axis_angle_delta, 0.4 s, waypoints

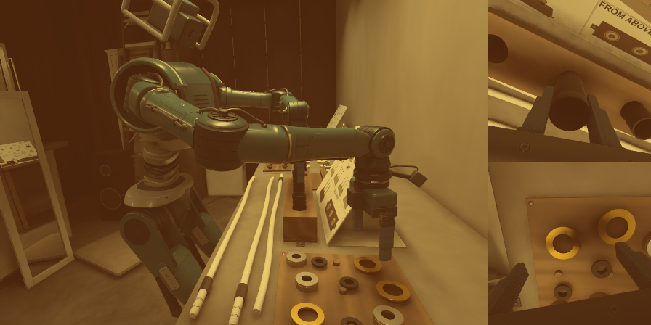R 546 -295 78, 1 1 -100, 20 -98 0, 110. L 406 17 126, 0 2 -100, 20 -98 -1, 39. Base. Camera 394 -874 388, -18 96 -23, 98 16 -7

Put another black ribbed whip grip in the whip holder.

right position: 0.0 0.0 0.0
left position: 0.1 0.0 -3.8; rotation: -0.44 -0.90 -0.07 0.2; gripper: 2.9
